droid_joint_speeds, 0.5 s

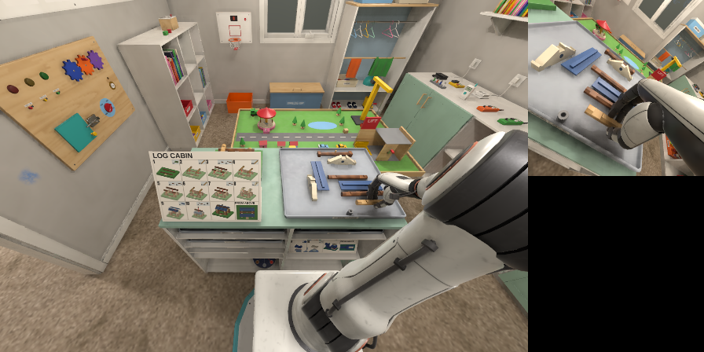R joints 54 8 123 42 44 -106, 446 -322 61, 0 0 -100, 100 1 0, 17, tips 22 47 176, 34 86 178, 9 86 178, -14 58 85, -30 58 76. Torso joints 427. Base. Head 0 48. Camera 19 155 692, 67 0 -74, 0 -100 0

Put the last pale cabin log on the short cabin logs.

[-0.33, -0.12, -0.01, -0.19, 0.20, 0.02, 0.98, 0.000, 0.000, 0.000, 0.000, 0.000, 0.000, 0.000, 0.000, 0.000, -0.001, 0.005, -0.007, -0.001, 0.004, -0.005, 0.000, 0.000, 0.000, 0.000, 0.00, 0.00]
